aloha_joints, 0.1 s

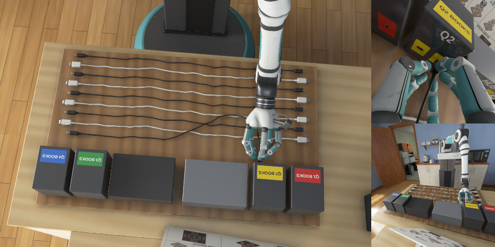R joints -29 77 88 35 -48 98, 713 239 58, 87 0 -49, -15 -95 -27, 22, tips 0 -19 146, 18 -6 145, 11 16 145, -11 15 145, -19 -6 145. Torso joints 852. Base. Camera 1075 31 1412, -31 -2 -95, -7 100 0
[-0.503, 1.342, 1.537, 0.608, -0.833, 1.712, 0.14, 0.000, -0.019, 0.146, 0.018, -0.006, 0.145, 0.011, 0.016, 0.145, -0.011, 0.015, 0.145, -0.019, -0.006, 0.145, 0.852, 0.000, 0.000, 0.000]

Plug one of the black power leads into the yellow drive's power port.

[-0.497, 1.346, 1.524, 0.605, -0.824, 1.706, 0.08, 0.000, -0.013, 0.143, 0.010, -0.003, 0.141, 0.006, 0.009, 0.141, -0.006, 0.008, 0.141, -0.011, -0.003, 0.141, 0.852, 0.000, 0.000, 0.000]
